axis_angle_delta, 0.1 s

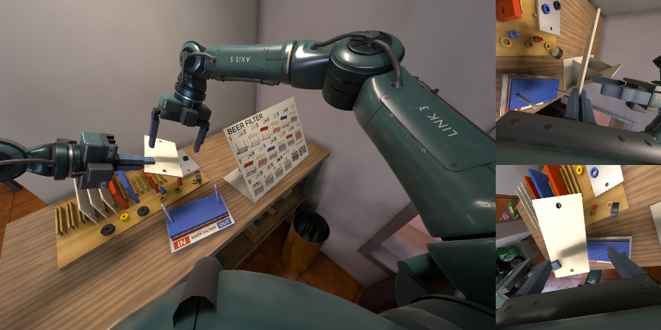R 508 92 247, -13 45 -88, 28 -84 -47, 103. L 464 158 234, 43 -72 -54, 13 -54 83, 3. Base. Camera 111 -18 504, 73 -16 -67, -21 -98 0

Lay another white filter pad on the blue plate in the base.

right position: 0.7 0.0 0.9; rotation: 0.25 0.31 -0.92 5.6
left position: -0.1 -1.2 0.2; rotation: -0.91 -0.33 -0.27 2.8; gripper: 0.0
